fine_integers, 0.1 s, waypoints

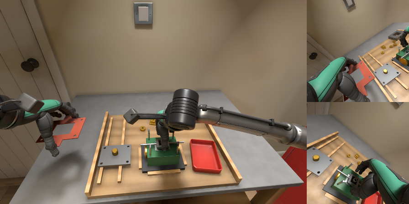R 477 -70 114, -1 1 -100, 100 1 -1, 47, tips 15 16 125, 23 78 125, 6 78 125, -10 40 66, -21 39 60. L 466 201 178, 9 -20 -98, -99 12 -11, 96, tips 15 16 121, 21 -100 126, 4 -114 123, -12 -113 119, -28 -100 105. Base. Camera 151 -8 485, 82 -8 -57, -9 -100 1
47684,-6977,11419,-22026,-22290,-8,4743,1515,1565,12479,2343,7790,12533,646,7826,12527,-999,4018,6608,-2122,3925,5986,46566,20101,17785,20173,-22910,3250,9600,1538,1579,12113,2112,-9958,12589,415,-11384,12282,-1193,-11279,11875,-2821,-10004,10468,0,0,0

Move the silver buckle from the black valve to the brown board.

47705,-6972,10183,-22049,-22297,-39,4771,1528,1552,12479,2366,7763,12548,641,7839,12502,-1008,4051,6624,-2095,3926,5895,46583,20075,17837,20209,-22999,3119,9200,1269,633,12252,2134,-9598,12677,558,-10326,12524,-1129,-10339,12156,-2819,-10005,10478,49,1,1
